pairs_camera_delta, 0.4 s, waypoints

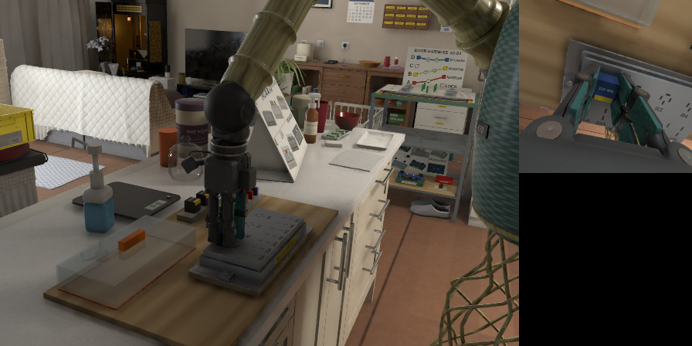R -61 108 879, -4 94 33, 42 -28 86, 27. Base. Camera 472, 4 -95 -32

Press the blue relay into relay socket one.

position x=+0 y=-1 z=+0 rotation rx=+0.1 ry=-0.5 rz=-0.3 grip=+10 | base forward=-1 left=+0 turn_left=+0.0
